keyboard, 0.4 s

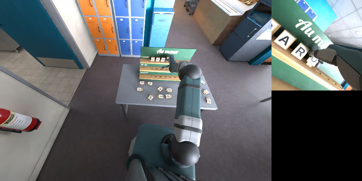R 363 654 798, 13 78 61, 19 -62 76, 0, tips 54 65 107, 21 42 63, 5 51 122. Base. Head 16 58. Camera 828, 0 84 54, 100 0 0

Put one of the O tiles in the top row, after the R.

> a1 f4 s1 i2 l2
